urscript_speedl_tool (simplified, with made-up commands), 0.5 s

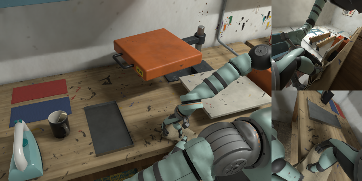R 151 809 738, 21 97 -12, -85 24 48, 48, tips 13 9 104, 17 70 105, 3 70 105. L 201 814 693, 42 50 76, -32 86 -39, 1, tips 11 -30 105, 18 -42 105, 3 -45 106. Camera 832, -1 61 79, 100 1 0

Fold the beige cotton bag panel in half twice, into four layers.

right: speedl(in_tool([0.000, 0.000, 0.000, 0.00, 0.00, 0.00]), a=5)
right: rq_move(98)
right: set_thumb([0.000, 0.000, 0.000])
right: set_index([0.002, 0.000, 0.000])
right: set_middle([0.002, -0.001, -0.001])
left: speedl(in_tool([-0.012, 0.000, 0.001, 0.00, 0.00, 0.00]), a=5)
left: rq_move(255)
left: set_thumb([0.000, 0.000, 0.000])
left: set_index([0.000, 0.000, 0.000])
left: set_middle([0.000, 0.000, 0.000])
